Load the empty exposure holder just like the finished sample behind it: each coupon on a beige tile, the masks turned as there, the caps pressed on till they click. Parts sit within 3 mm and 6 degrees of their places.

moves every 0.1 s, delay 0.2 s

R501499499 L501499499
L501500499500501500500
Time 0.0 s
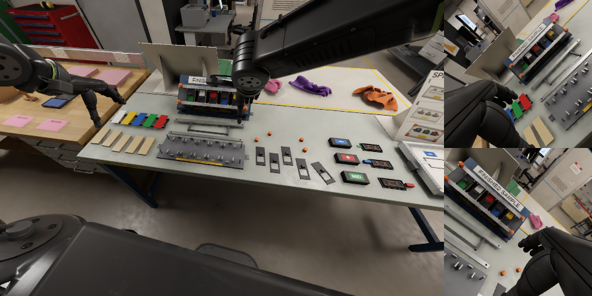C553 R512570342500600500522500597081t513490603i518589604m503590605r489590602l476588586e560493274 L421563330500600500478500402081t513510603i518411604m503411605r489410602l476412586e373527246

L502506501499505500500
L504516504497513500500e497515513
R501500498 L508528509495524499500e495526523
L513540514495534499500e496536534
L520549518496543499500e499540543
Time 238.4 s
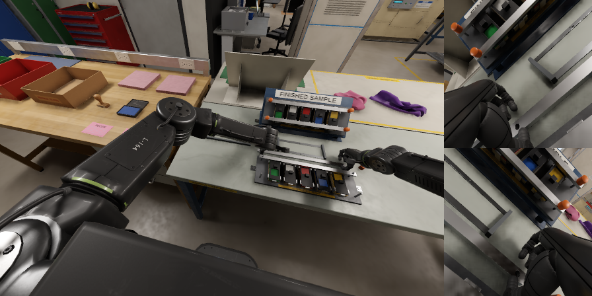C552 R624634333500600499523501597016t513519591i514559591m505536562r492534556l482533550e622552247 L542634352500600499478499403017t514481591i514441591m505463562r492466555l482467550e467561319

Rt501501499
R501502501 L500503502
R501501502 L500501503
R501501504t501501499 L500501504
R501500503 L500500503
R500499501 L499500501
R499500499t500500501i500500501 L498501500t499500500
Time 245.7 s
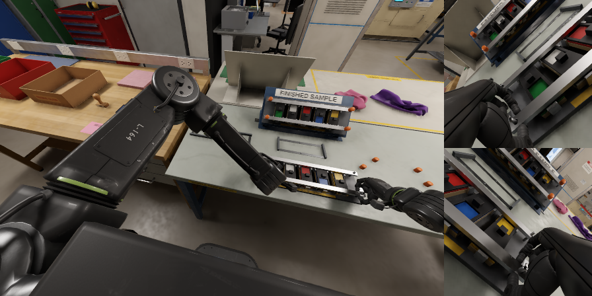C553 R617627297501600504523496597011t514521592i515551593m505538553r492535547l482535543e624552206 L535627316501600504477504403010t515479591i516449593m505462553r492464547l482465542e470544318

R498490500500499500500t500499499i499506499m500498506r500497504l500499505 L499491500t499501499m500500505r500501504l500501503
R497482502500497500500t500502500m500500505r500499505l500499504 L499482503t500498500m500500505r500501506l500501505
R491477510500489500500m500500504 L500472515500501500500m500500504
R485476519500479500500r500501503 L502466529499503500500m500501504r500500504e484476502
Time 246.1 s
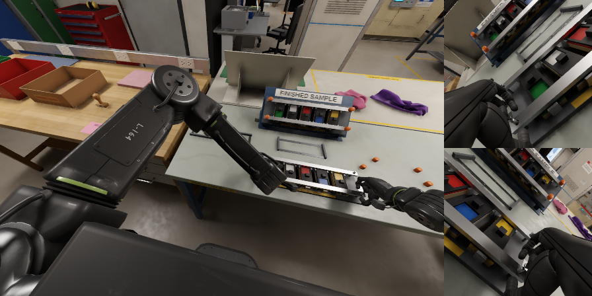C553 R617626298501600504522496597018t514518590i514559592m505536559r492533551l482534547e624552206 L535626316501600504477504403018t514482590i514441592m505463558r492466551l482466546e470543318

R478479529499469500500t500501500m500500502r500500502l500500501 L504468544498505501500r500500502e481477502
R475483535499463500500 L506472553497506501500m500500501l500500501e482483502
R472487538499460500500l501499502 L505480549498506500500e485491502
R472489539500458500500 L504485538499505500500e491494501
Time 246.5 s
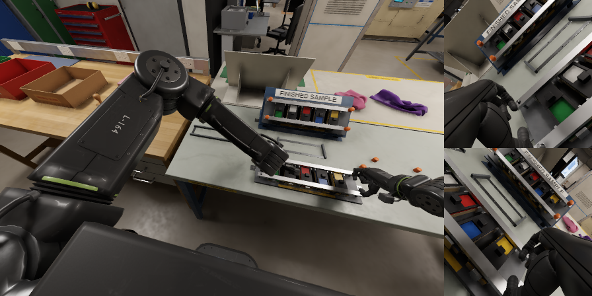C553 R613619304500600503499497600016t514519591i514559592m505536562r492534555l482533549e624551209 L536616326500600502474502403016t514481590i514441592m505464562r492466555l482467549e466537319

R471491540500458500500 L501491523
R471491540500457500500
R470492540500457500500
R470493539500458500500
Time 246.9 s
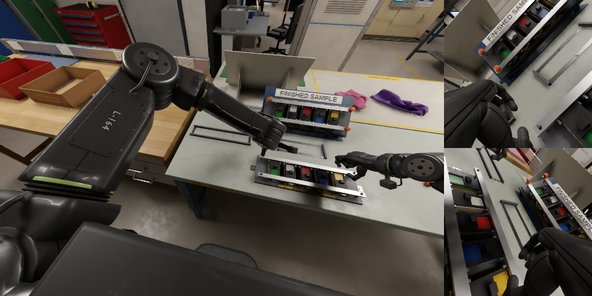C553 R604616318500600500451499587016t514519591i514559592m505536562r492534555l482532550e625549228 L537612338500600500469500405016t514481590i514441592m505463562r492466555l482467550e462534319

R470493538500460500500
R472494535501463500500e480504559
R477494528501469500500
R483496520501477500500
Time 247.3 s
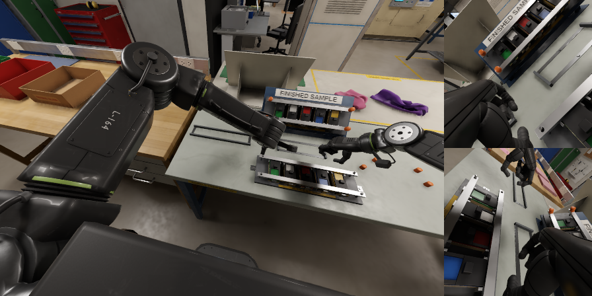C553 R596614328500600499421500561016t514519591i514560592m505536562r492534555l482532550e622550243 L537612338500600501469501405016t514481590i514441592m505463562r492466555l482467550e462534319

R489497511
hold
hold
R499499499500499499500
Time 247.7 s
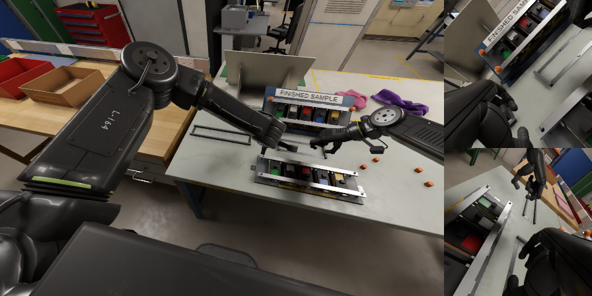C553 R591613335499600500408499540016t514519591i514560592m505536562r492534555l482532550e617550256 L537612338500600501469501405016t514481590i514441592m505463562r492466555l482467550e462534318

hold
hold
hold
B501496500
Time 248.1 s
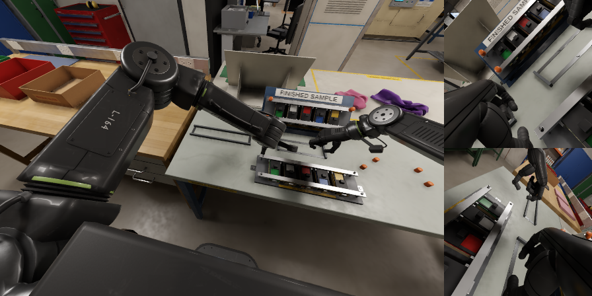C553 R591613335500600500408500539016t514519591i514560592m505536562r492534555l482532550e617550257 L537612338500600501469501405016t514481590i514441592m505463562r492466555l482467550e462534319

B501489500
R500499499 B502481500
B504473499
B505465499
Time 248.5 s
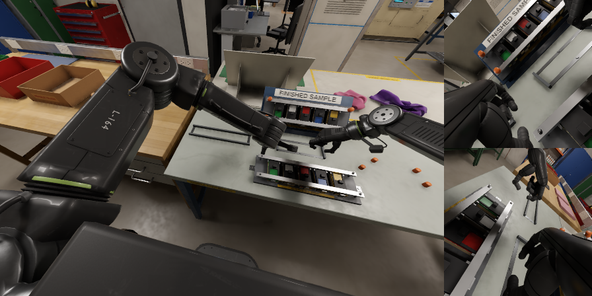C553 R591613335501600500408501539016t514519591i514560592m505536562r492534555l482532550e618550257 L538611338500600501469501405016t514481590i514441592m505463562r492466555l482467550e463534318

B505459499
B506453499
B507448498
B507444498
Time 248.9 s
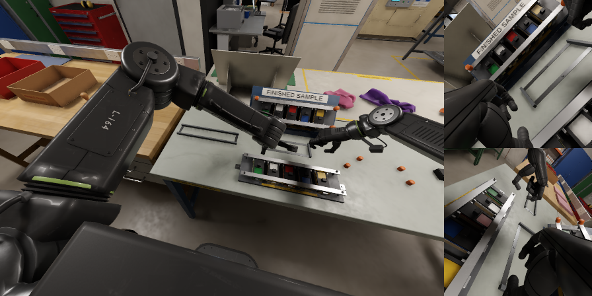C553 R591613335500600500408500539016t514519591i514560592m505536562r492534555l482532550e617550257 L538612338500600501469501405016t514481590i514441592m505463562r492466555l482467550e462534318

B508441498
B508438499
B508437499
B508437498
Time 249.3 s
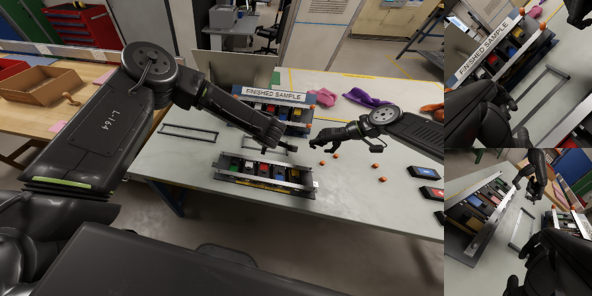C553 R591613335500600500408500539016t514519591i514560592m505536562r492534555l482532550e617550257 L538612338500600501469501405016t514481590i514441592m505463562r492466555l482467550e462534319

B509438498
B508439498
B507442499
B507447499
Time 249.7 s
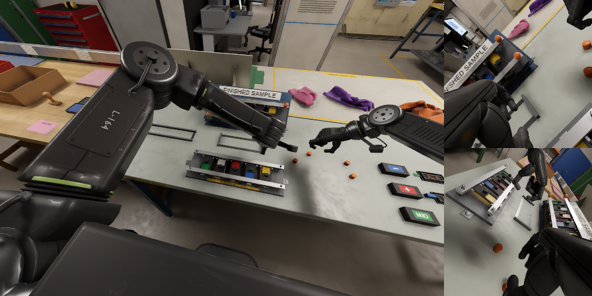C553 R591613335500600500408500539016t514519591i514560592m505536562r492534555l482532550e617550257 L537612338500600501469501405016t514481590i514441592m505463562r492466555l482467550e461534319

B507452499
B506457498
B504463499
B503470499
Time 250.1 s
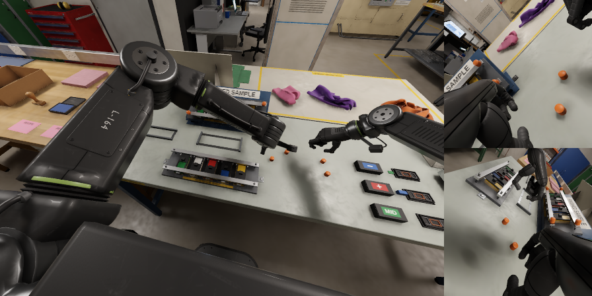C553 R590613335500600500408500539016t514519591i514560592m505536562r492534555l482532550e616550257 L537612338500600501469501405016t514481590i514441592m505463562r492466555l482467550e461534319

B503478500
B502486500
R497499500500500500500
hold
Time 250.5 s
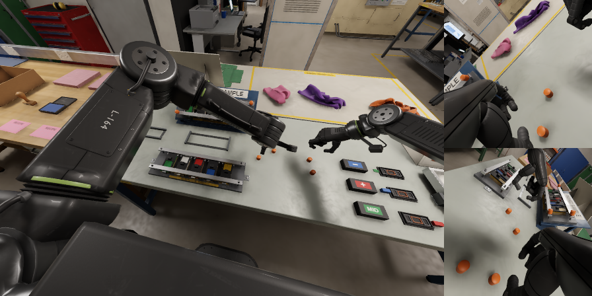C553 R590613335500600500408500539016t514519591i514560592m505536562r492534555l482532550e615550257 L537611338500600501469501405016t514481590i514441592m505463562r492466555l482467550e459534319

hold
hold
hold
hold
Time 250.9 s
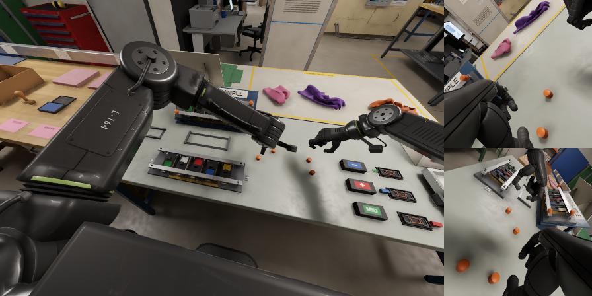C553 R591613335500600500408500539016t514519591i514560592m505536562r492534555l482532550e617550257 L538611338500600501469501405016t514481590i514441592m505463562r492466555l482467550e462534319

Lt500502503i500497504m500500503
Lt501508510i500489511m499497517
Lt500520513i501478512m499483534
Lt500526510i503478508m500455538
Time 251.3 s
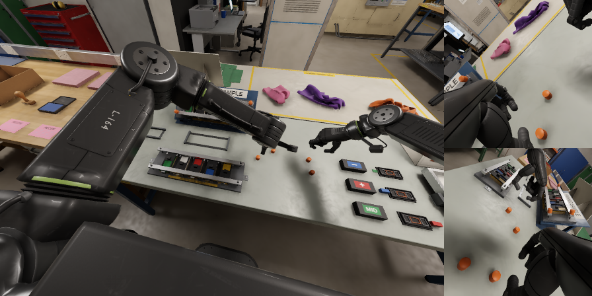C553 R591613335500600500408500539016t514519591i514560592m505536562r492534555l482532550e617550257 L537612338500600501469501405021t514483594i514436597m505464567r492466555l482467550e461534319

Lt499521503i505485502m501455525
Li504492500
Lt499504499i503496499m501483500
hold
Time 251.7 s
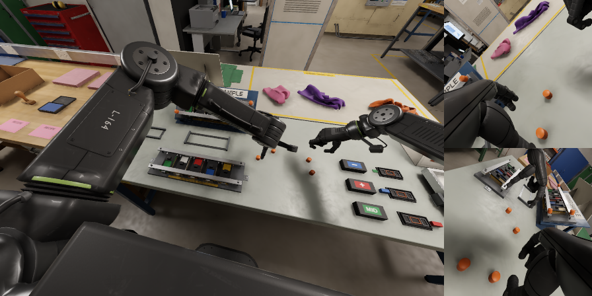C553 R591613335500600500408500539016t514519591i514560592m505536562r492534555l482532550e617550257 L537612338500600501469501405081t514509604i518413605m505419605r492466555l482467550e462534319

Lm500495500
hold
Rt501498503i500504505m500500504
Rt501489511i501514512m499505521
Rt500478513i504523512m499525537
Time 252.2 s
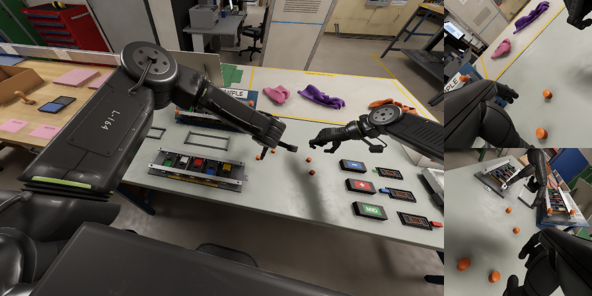C553 R591613335500600500408500539016t514519591i514560592m505536562r492534555l482532550e617550257 L537612338500600501469501405081t513511603i520411604m505410605r492466555l482467550e462534319

Rt501475509i504523507m500546536
Rt499481502i505512502m501544521
Rt498490499i503505499m501531505
Ri502502499m501514500
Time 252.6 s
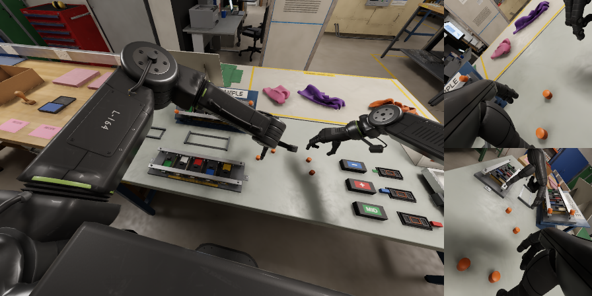C553 R591613335500600500408500539069t515496604i517586605m504568603r492534555l482532550e617550257 L537612338500600501469501405081t513511603i520411604m505410605r492466555l482467550e462534319

Rm500506500
hold
hold
R497506502t500510501i500496500m500494500
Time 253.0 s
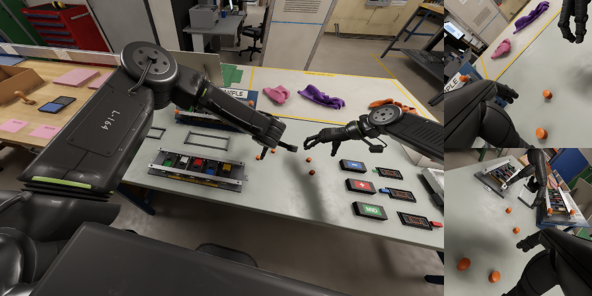C553 R591613335500600500408500539081t512489603i519586605m505589605r492534555l482532550e617550257 L537612338500600501469501405081t513511603i520411604m505410605r492466555l482467550e462534319

R497512506500499500500t500512501i500491500m500488500
R496519507t500514501i500491500m500488500
R497520506t500512500m500488500
R498515503t500513500i501494499m500488500
R498508501t500513500i501491499m500488500
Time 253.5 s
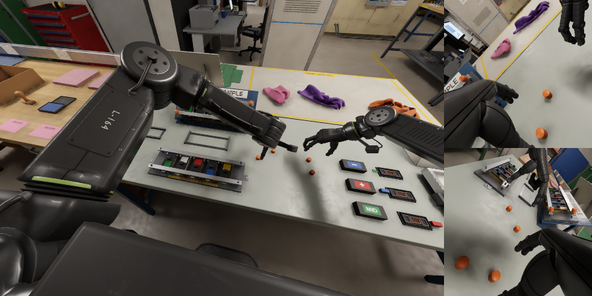C553 R590617337500600500408500538061t513503605i519576606m505578605r492534555l482532550e615553260 L537612338500600501469501405081t513511603i520411604m505410605r492466555l482467550e462534319

Rt500505500i500490500m500488500
Rt500503500i500490500m500495500
Rt500503500i500495500m500496500
Ri500496500
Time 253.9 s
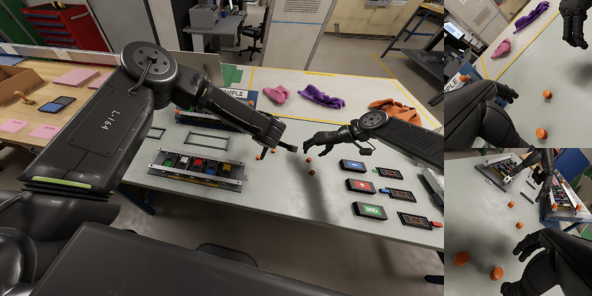C553 R590620338500600500408500538037t512514605i520566606m505563605r492534555l482532550e614554261 L537612338500600501469501405081t513511603i520411604m505410605r492466555l482467550e462534319

Rt500501500
R498501498t501505499i500495499m500496499r500500499l500501499
R498506496500499500500t500501500i500499500m500499500r499500500
R497513494
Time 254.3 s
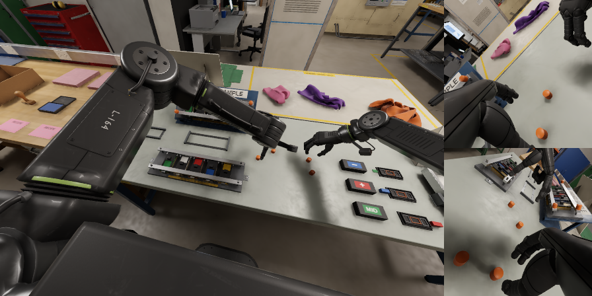C553 R590620338500600500408500538031t513517605i520561606m505561605r492534555l482532550e614554261 L537612338500600501469501405081t513511603i520411604m505410605r492466555l482467550e462534319

R498518495i500502500m500502500r500500501l500500501
R498520496i500501500m500501500
R499517498
R498513498
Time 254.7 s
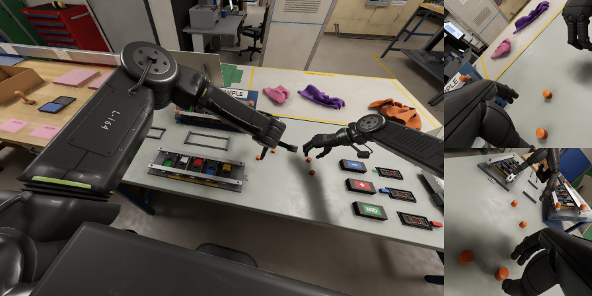C553 R590624337500600500407500537030t513518605i520560605m505560605r492534555l482533550e614557261 L537612338500600501469501405081t513511603i520411604m505410605r492466555l482467550e462534319

R498507499
hold
hold
hold
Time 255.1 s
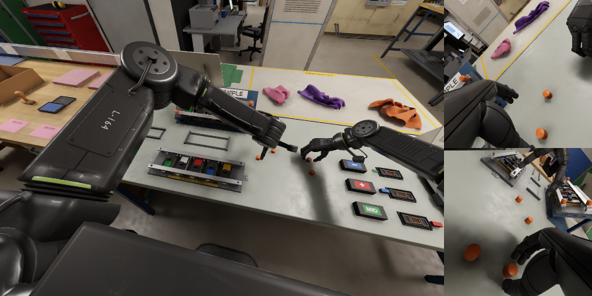C553 R590629336499600500407500537030t513518605i520561605m505560605r492534556l482533550e614559261 L537612338500600501469501405081t513511603i520411604m505410605r492466555l482467550e462534319

R499499499t500504500i500496500m500497500 L490499500e489506503
R499499498t500506500i500495500m500495500 L479499501500501500500e475510506
Ri500495500 L462498504500503500500e460505506
Rt500505500i500495500m500495500e499498501 L446497506500504500500
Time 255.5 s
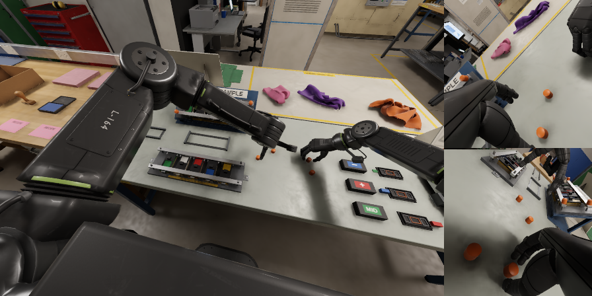C553 R589629336499600500407500537027t513520605i520559605m505559605r492534556l482533550e613559261 L536611338500600501469501405081t513511603i520411604m505410605r492466555l482467550e461534319

Rt500504500i500495500m500495500 L432497508500505500500
Rt500505500i500495500m500495500 L423496508500506500500
Rt500505500i500494500m500495500 L418496508500506500500e418495487
Rt500500499i500499500m500495500 L415496508499506500500e417495479
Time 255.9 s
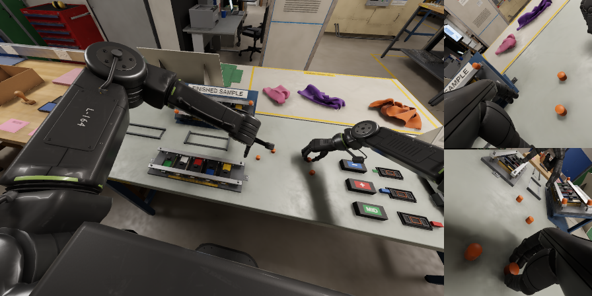C553 R590629336500600500407500537015t513525605i520553606m505553605r492534556l482533550e614558261 L520611340500600501465501406081t513511603i520411604m505410605r492466555l482467550e446534320

Rt500506498i499497499m500498499l500500499 L415497508499506500500e412503470
R499498499t501513496i499495498m500497498r500500498l500500498 L415497508499507500500e413511462
R497489499t502518494i499493497m500495496 L414497508499507501500e414520453
R493479498t502516495m500494497r500500497l501500498 L414496509500507501500e421523446
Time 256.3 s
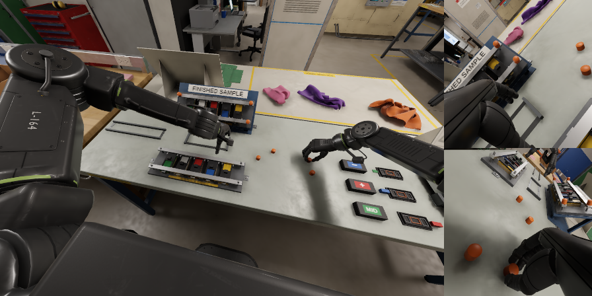C553 R590629336500600500407500537012t512526604i520551606m505551605r492534555l482533550e614558261 L491610343501600501458501409081t513511603i520411604m505410605r492466555l482467550e412534312

R475470496500502499500i498491497m500493497l501500498 L414497509500506501500e430523441
R455467494500503499500r500500498 L416497509500506500500e442523440
R434472491500505500500r500500498l500500498 L420496508500506500500e453520442
R420479490500505500500 L427496507500505500500
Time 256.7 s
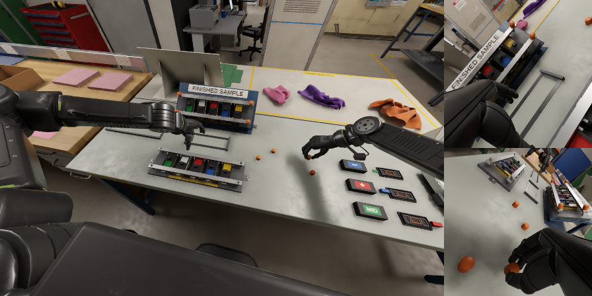C553 R584621336501600500408501539010t513528604i520551605m505551605r492533552l483533547e616554260 L464609347500600500451500413081t513511603i520411604m505410605r492466555l482467550e388541294

R411488488500506501500r500500498l500500498 L441497506500504500500
R407493488501506501500e481478528 L457498504500503501500
R406496488501506501500r500500498l500501498e474474535 L475499503
R407497487501506501500e463468543 L488499501
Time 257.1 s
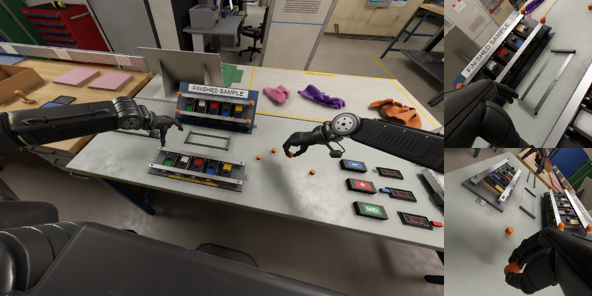C553 R558616333501600500411501545010t513528604i520551605m506551605r492533550l482533545e614548264 L444608349501600500447500415081t513511603i520411604m505410605r492466555l482467550e378546279

R411499487500506501500
R417499487500505501500r500501499l500501499
R432499489500504501500
R449499491500503501500
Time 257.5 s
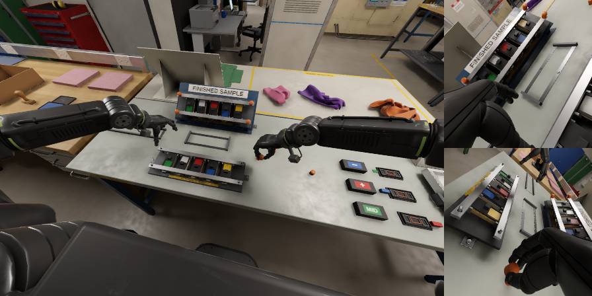C553 R533616330501600500413501550010t513528604i520551605m506551605r492533549l482534544e605540274 L441608350500600500446500416081t513511603i520411604m505410605r492466555l482467550e377546278

R470499494e478494515
R485499496r499501499e488497508
Re495497503
hold
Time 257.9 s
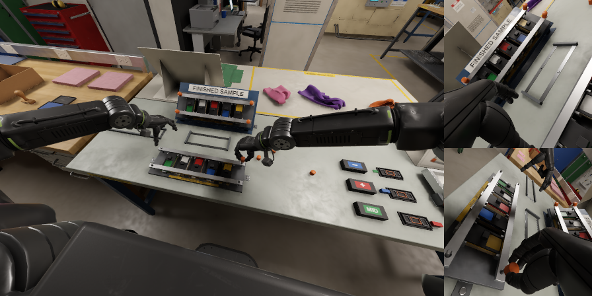C553 R517616328501600500415501553010t513528604i520551605m506551605r492534548l482535543e592535284 L441608350500600500446500416081t513511603i520411604m505410605r492466555l482467550e378546277

hold
hold
hold
hold
R502500498 L502499498
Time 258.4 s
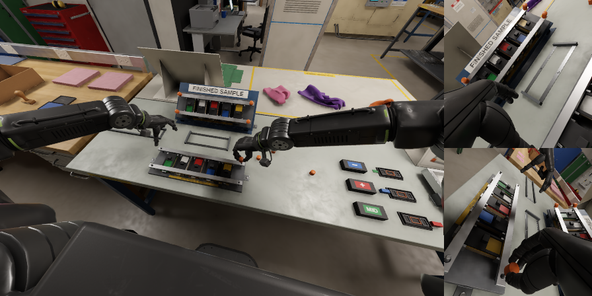C553 R516616328501600500415500553010t513528604i520551605m506551605r491535547l482535543e592534284 L441608350500600500446500416081t513511603i520411604m505410605r492466555l482467550e377546278

R503500498
hold
hold
L501499499
hold
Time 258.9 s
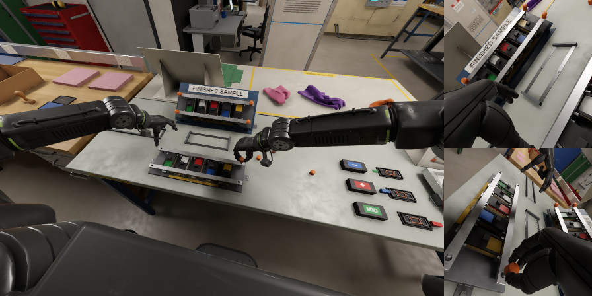C553 R516616328501600500415500553010t513528604i520551605m506551605r491535547l482535543e592534284 L441608349500600500446500416081t513511603i520411604m505410605r492466555l482467550e377546278

hold
R501502498
R502505498
R502508498
R501508498
R501506498
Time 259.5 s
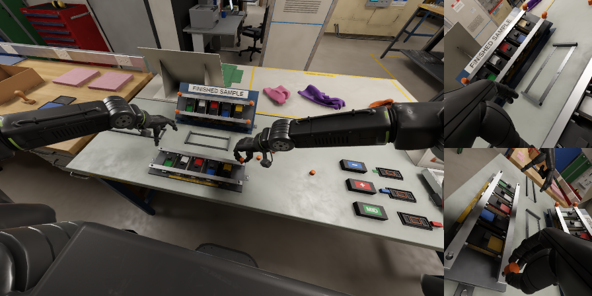C553 R517617327501600500415501553010t513528604i520551605m506551605r491535547l482535543e592535284 L441608349500600500446500416081t513511603i520411604m505410605r492466555l482467550e378546278

hold
hold
hold
hold
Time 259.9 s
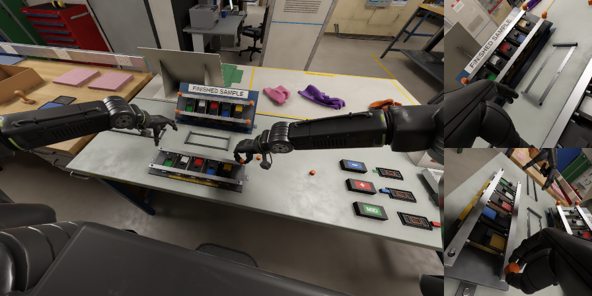C553 R517619327501600500415500553010t513528604i520551605m506551605r491535547l482535543e592536284 L441608349500600500446500416081t513511603i520411604m505410605r492466555l482467550e378546278

R500503499t503521492i498488496m499490496r500501500
R500506499t504523491i498487495m499489495
R500509499
R501511498i497488495
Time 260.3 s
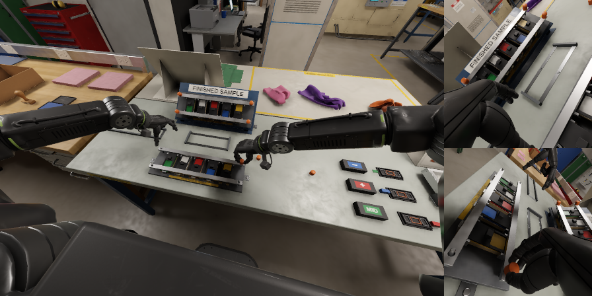C553 R517620328501600500415500553010t513528604i521550605m505550605r491536547l482535543e592537284 L441608349500600500446500416081t513511603i520411604m505410605r492466555l482467550e378546278

R501511498500501500500
hold
R501506498t503524490
R501502498
